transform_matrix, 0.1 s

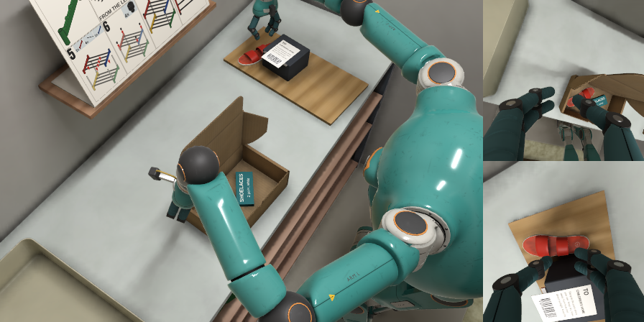R 639 -480 102, 1 1 -100, -54 -84 -1, 33, tips 0 -26 145, 12 25 147, -12 24 147. L 543 305 282, 30 -14 -94, 6 -98 16, 26, tips 0 22 145, 12 -21 147, -12 -21 147. Base. Camera 229 743 1195, 21 -53 -82, -93 -37 0
right matrix: 0.839 -0.544 0.009 0.639 -0.544 -0.839 0.008 -0.480 0.003 -0.012 -1.000 0.102; gripper: 0.033; thumb: 0.000 -0.026 0.145; index: 0.012 0.025 0.147; middle: -0.012 0.024 0.147
left matrix: 0.951 0.060 0.305 0.543 0.106 -0.985 -0.138 0.305 0.292 0.164 -0.942 0.282; gripper: 0.026; thumb: 0.000 0.022 0.145; index: 0.012 -0.021 0.147; middle: -0.012 -0.021 0.147
base: 0.000 0.000 0.000

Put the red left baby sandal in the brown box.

right matrix: 0.838 -0.546 0.012 0.637 -0.546 -0.838 0.010 -0.479 0.004 -0.015 -1.000 0.082; middle: -0.012 0.024 0.146
left matrix: 0.951 0.060 0.304 0.543 0.106 -0.985 -0.138 0.305 0.292 0.164 -0.942 0.282
